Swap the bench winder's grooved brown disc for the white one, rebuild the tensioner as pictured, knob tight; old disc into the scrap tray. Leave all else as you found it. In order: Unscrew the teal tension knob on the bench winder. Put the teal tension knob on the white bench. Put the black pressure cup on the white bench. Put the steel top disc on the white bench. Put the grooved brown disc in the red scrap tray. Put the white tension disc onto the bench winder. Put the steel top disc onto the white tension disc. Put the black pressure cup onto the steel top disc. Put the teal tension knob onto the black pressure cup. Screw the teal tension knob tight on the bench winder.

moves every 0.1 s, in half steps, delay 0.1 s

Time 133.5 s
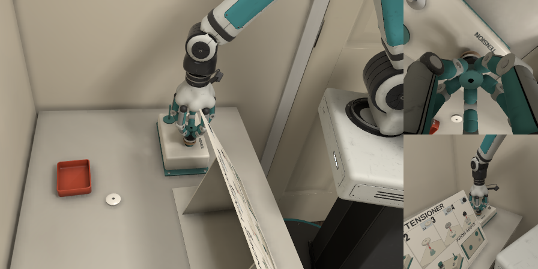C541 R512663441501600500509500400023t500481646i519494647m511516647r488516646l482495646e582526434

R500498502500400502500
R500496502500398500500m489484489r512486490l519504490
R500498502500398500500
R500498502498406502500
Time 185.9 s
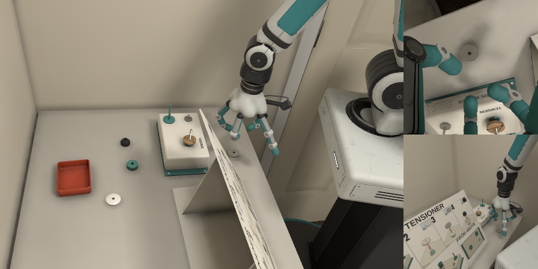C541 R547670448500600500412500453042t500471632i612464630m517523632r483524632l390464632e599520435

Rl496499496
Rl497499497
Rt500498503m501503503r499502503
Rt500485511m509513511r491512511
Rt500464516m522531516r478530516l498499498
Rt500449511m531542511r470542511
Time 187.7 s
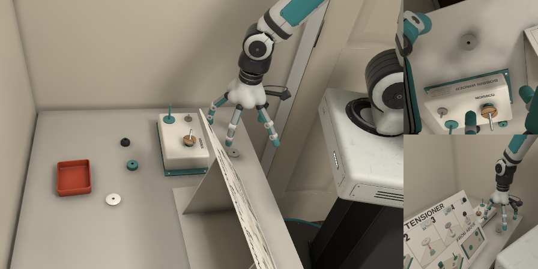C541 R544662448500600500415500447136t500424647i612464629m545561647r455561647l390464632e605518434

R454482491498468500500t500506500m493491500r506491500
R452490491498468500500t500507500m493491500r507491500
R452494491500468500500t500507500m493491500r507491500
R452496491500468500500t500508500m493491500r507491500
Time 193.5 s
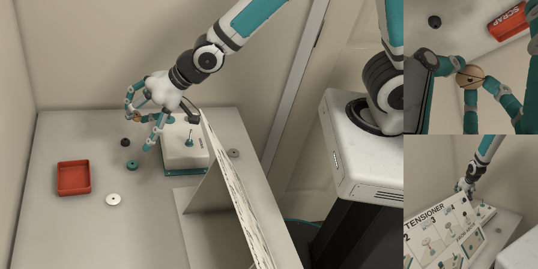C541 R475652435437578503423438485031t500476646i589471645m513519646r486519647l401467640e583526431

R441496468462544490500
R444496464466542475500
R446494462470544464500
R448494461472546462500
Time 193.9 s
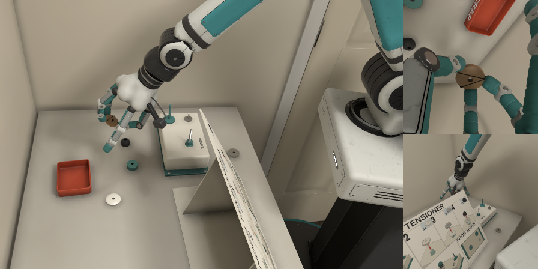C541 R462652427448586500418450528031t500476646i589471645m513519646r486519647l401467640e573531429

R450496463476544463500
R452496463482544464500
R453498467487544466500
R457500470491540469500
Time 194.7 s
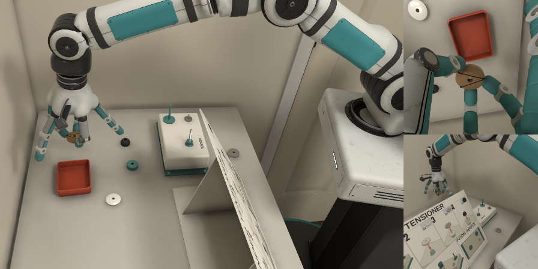C541 R443656413495600500441497581031t500476646i589471645m513519646r486519647l401467640e546561423

R491578493499510494500
R500552500
R503522504
hold
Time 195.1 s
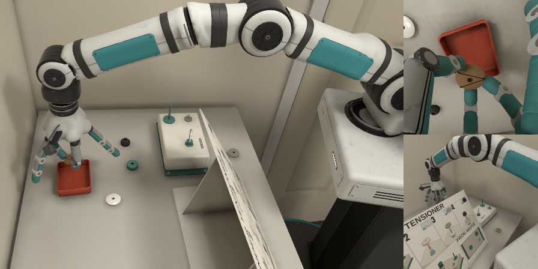C541 R442671411500600500447500585031t500476646i589471645m513519646r486519647l401467640e539577421

hold
R499520504500498500500
R495542507502496500500
R497550507
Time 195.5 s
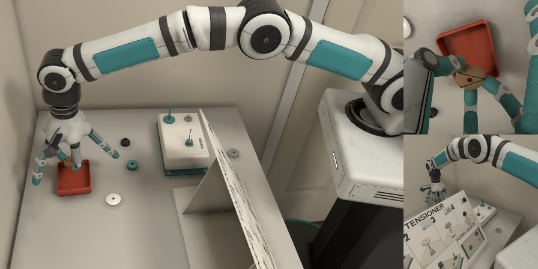C541 R441674412500600500446500584031t500476646i589471645m513519646r486519647l401467640e538578422

R499542504m497493497r505493496
R503532504
R502520502
R502508502
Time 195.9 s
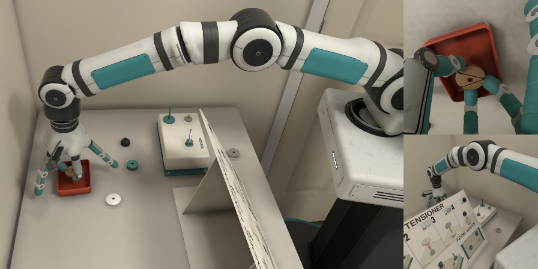C541 R440683413500600501445500584031t500476646i589471645m514518646r487519646l401467640e536586422

hold
Rm495494497
hold
Rt500506497m496496497r503494497l499500500
R502498500498498500500t500502499m499498499r501498499
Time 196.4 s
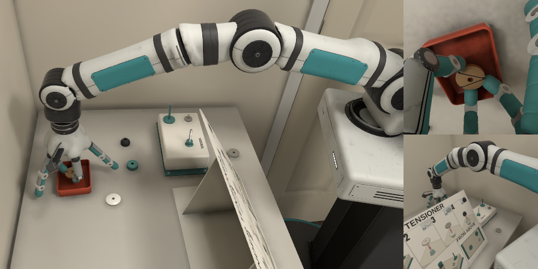C541 R440684413500600500445500584031t500476646i589471645m514518646r487519646l401467640e536586422

Rt500499500m501500500r500501500
Rr500501500
Rm501501500r500501500l501500501
R504496501500498500500t500499500m501501500r499501500
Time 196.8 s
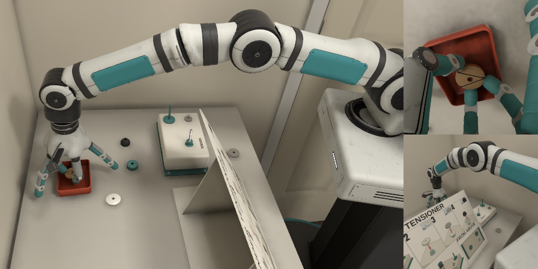C541 R440684412500600500445500583033t500474646i589471645m515519646r486520647l400468640e536586422

Rt500498500m501502500r499502500l501500501
R502496502r499501500
R502494502i508497496m501502500r499502500l495499497
R502482502i513496492r499501500l494498495
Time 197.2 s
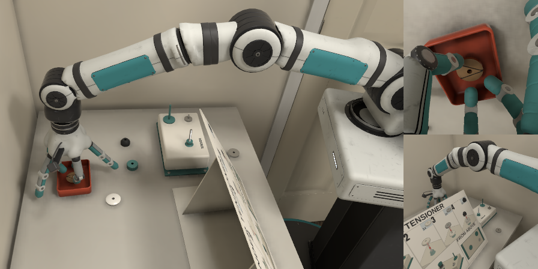C541 R440684412500600500444500583037t500473646i589471645m516521646r485521647l401468641e536586422

R502466502500502500500i516495490r499501500l489497491
R502456502i513496491m500501500
R502456502i511496492l492498494
R504472501i507497494
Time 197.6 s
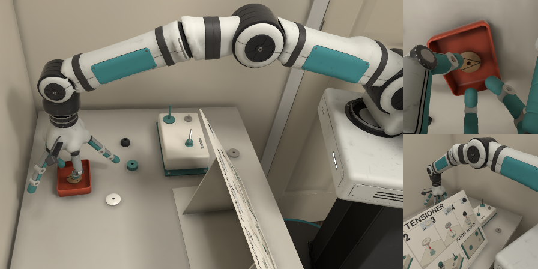C541 R440678412500600500445500583039t500472646i605466636m516522646r484522647l395466636e537583422

Ri505498496l496499497
R502498502l496498496
hold
Ri501500499m500501500r499500500l497499497
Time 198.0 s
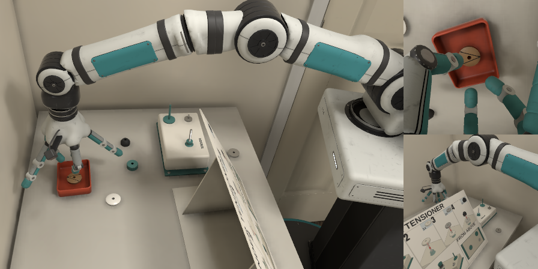C541 R440675412500600500445500583039t500472646i612464630m516522647r484523647l390465632e537581422

Rt500491503m505508503r494507503
Rt500472506m517524506r483523506l497499497
Rt500452504m528538503r474536503
Rt500452498m528539498r472539498l497499497
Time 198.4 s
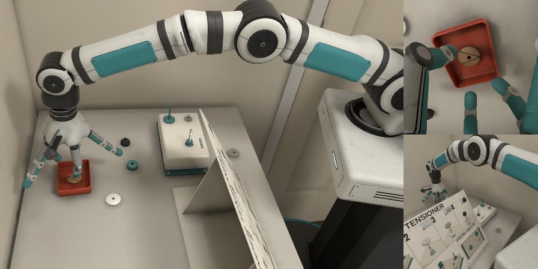C541 R440675412500600500445500583074t500454651i611464631m526536652r474536652l390464632e537581422

Rt500465494m522530494r478531494
hold
hold
hold
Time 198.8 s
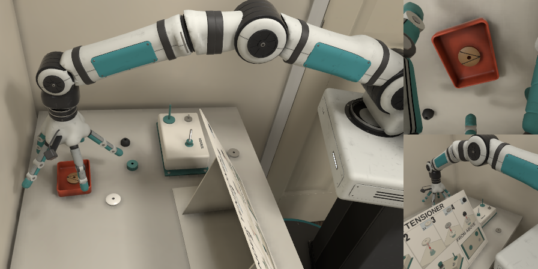C541 R440675412500600500445500583158t500411647i611464631m552572647r448571647l389464631e537581422

hold
R508488499500482500500t500505500m499499500r501499500
R514478496500464500500t500511500m497496500r503496500
R519480493500450502500t500512500m495493500r505493500
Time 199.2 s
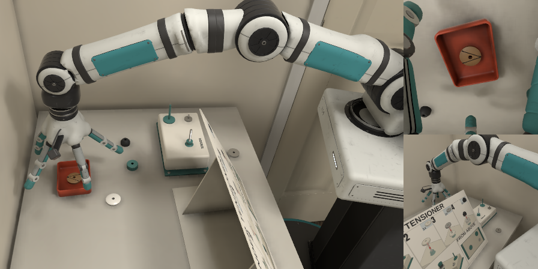C541 R441673412500600500437500578158t500413647i611464631m552572647r448572647l389464631e538580422

R521490493500440500500t500510500m494492500r506492500
R521496493500436500500t500507500m494492500r506492500
R521498491500436500500t500505500m494491500r506491500
R521496491500438500500t500504500m494491500r506491500
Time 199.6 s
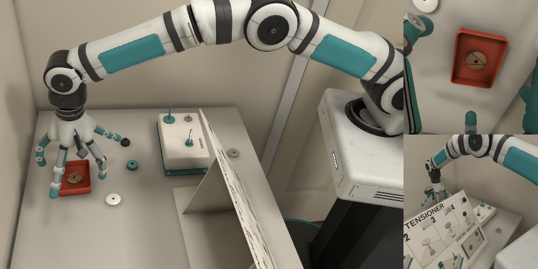C541 R445672410500600500409500542135t500426647i611464631m545562647r455562647l389464631e540573421

R521498493500438500500t500504500m494491500r506491500
R521498493500436500500t500505500m494491500r506491500
R523498491500436500500t500507500m493491500r507491500
R521496491500436498500t500507500m493491500r507491500
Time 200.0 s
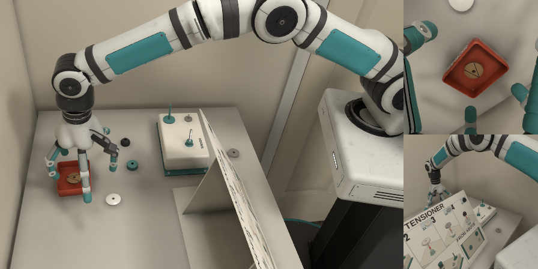C541 R449672408499600500400500494114t500432647i611464631m537551647r463551647l389464631e542568420

R521498491500436498500t500508500m493491500r507491500
R521498493498438500500t500508500m493491500r507491500
R521496493498438500500t500508500m493491499r507491499
R521498493500436500500t500508500m493490495r507490495
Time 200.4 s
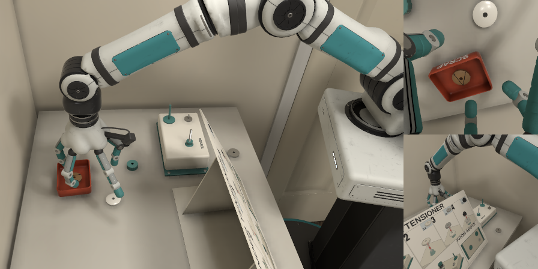C541 R454672406500600500415500448089t500442647i611464631m529541647r471540647l389464631e544564419

R521498491500436500500t500509500m493490491r507490491
R521498491500436500500t500510500m494491489r506491489
R521496491500436500500t500511496m494492490r506492490
R521496491500438500500t500511492m498497494r502497494
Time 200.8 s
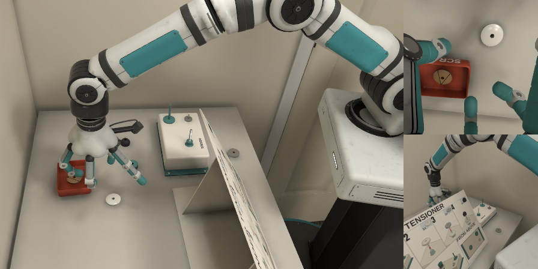C541 R458672403500600500450500413062t500453647i611464631m520528637r480528637l389464631e546561418

R521498493500438500500t500511489m498497497r502497497
R521498493500436500500t500510489m499498499
R521498491500436500500t500507496l499500499
R521498491500438500500t500500502i500500499m498497499r502497499l500500499
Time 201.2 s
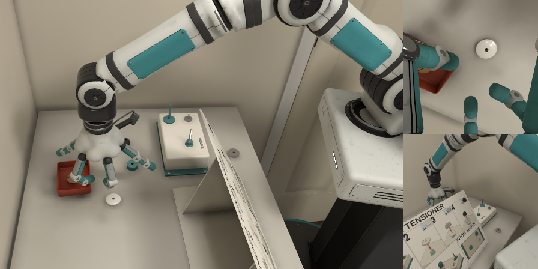C541 R462672401500600500497500400046t500467634i611464631m518525632r482525632l389464631e549557417

R521500493500438500500t500497501i502499498m499499500r501499500l498499498
R521512493500436500500t500502497i502499498
R521524491498440500500t500502497m499499500r500499500l497499497
R515540494498458500500t500505497i499500500m498497499r502497499l501500500
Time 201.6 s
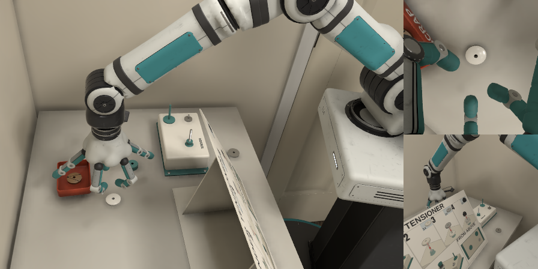C541 R466674399500600500544500410044t500468634i611464631m517523632r483523632l388464630e550555416

R508546499500476500500t500502499i501500499m500501500r500501500l499500499
R504530501t500501499m500500499r501500500
R502508502i503499498m501502501r499502501l497499498
Ri504499496m501501501l496499496
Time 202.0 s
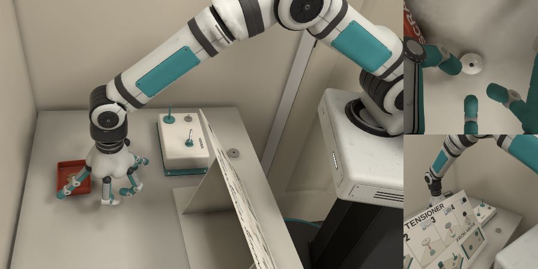C541 R467682398500600500558500418041t500471632i610464632m516522632r484523632l390464632e548558415

Ri503499497l498499498
R502502502i502499498
R502524502
R503544504
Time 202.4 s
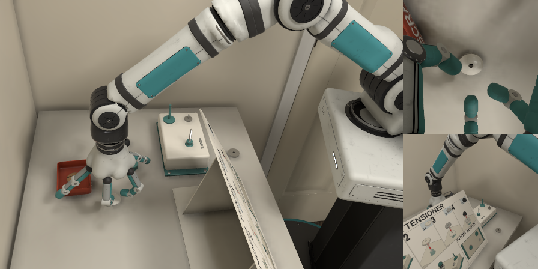C541 R468683398500600500558500418042t500470632i613463629m517523633r483524633l387463629e548558415

R503544504
R503532504
R502522502
R502516502
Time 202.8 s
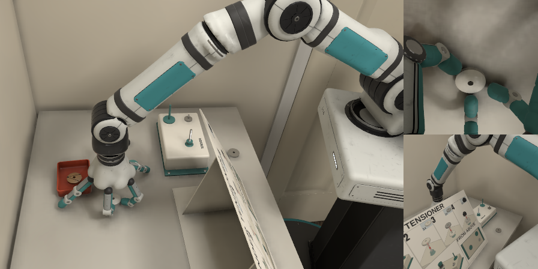C541 R468692399500600500558500418042t500470632i613463629m517523633r483524633l387463629e545564414

R502508502
R502508502t500500501r499500501
hold
Rm500501501r498500501
Rt500502501m499500501r499499501
Rt500505501m497497501r502496501
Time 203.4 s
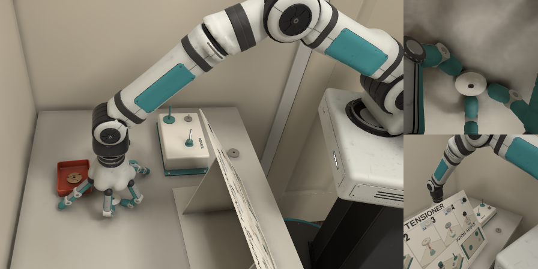C541 R468692398500600500558500418042t500471632i613463629m517523632r484523632l387463629e545565414

hold
Rt500504501m498497501
Rt500503501m498497501r502496501
Rt500498501m500501501r502496501
Rt500501499i499501501m499498499r501498499
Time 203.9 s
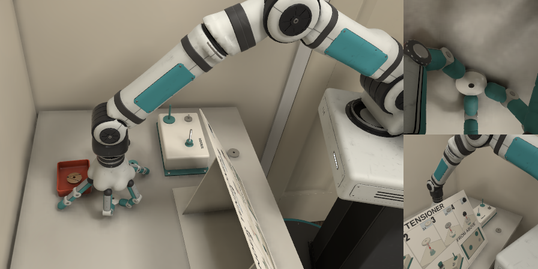C541 R467692398500600500558500418032t500476632i613463629m515520632r486519632l387463629e545565414

Rt500508494i496502504m495494495r504494495l503501502
Rt500514491i494502505m492490492r507491492l506502505
Rt500514491i494502505m492490492r507490492l506502505
Ri494502505m492489493r507490493l506502505
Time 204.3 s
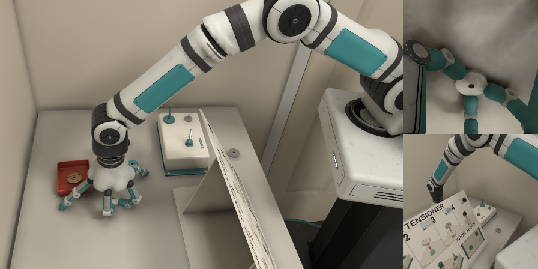C541 R467693398500600500558500418030t500477631i610465632m514519631r487518631l390464632e545565414

Ri494502505l506502505
hold
Ri494502505m493489493l506502505
hold
R504500501
